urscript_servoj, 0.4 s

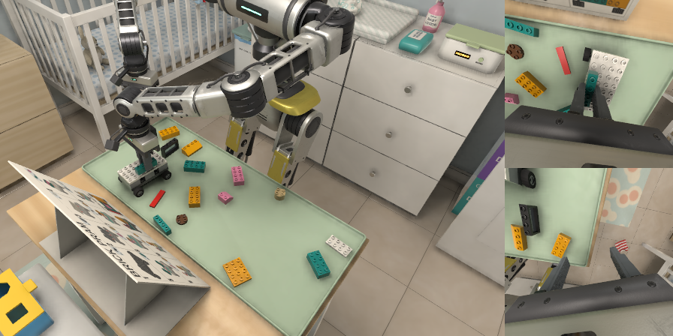R joints 81 63 -103 122 -105 75 -148, 350 -245 113, 0 0 -100, 50 -87 0, 76. L joints 79 1 -101 62 -94 75 64, 489 -27 88, 0 0 -100, 2 -100 0, 15. Torso joints 457. Base. Camera 789 657 787, -52 -48 -71, -71 71 4
servoj([1.4126, 1.0957, -1.7939, 2.1268, -1.8351, 1.3058, -2.5856]) # right
rq_move(80) # right
servoj([1.3869, 0.0229, -1.7666, 1.0817, -1.6414, 1.3097, 1.1098]) # left
rq_move(221) # left
set_torso([0.457])
set_base([0.000, 0.000, 0.0000])

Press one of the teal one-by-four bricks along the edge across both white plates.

servoj([1.4123, 1.0948, -1.7939, 2.1242, -1.8338, 1.3053, -2.5876]) # right
servoj([1.3699, 0.0157, -1.7737, 1.0640, -1.6494, 1.2952, 1.1030]) # left
rq_move(255) # left
set_base([0.000, 0.000, 0.0001])
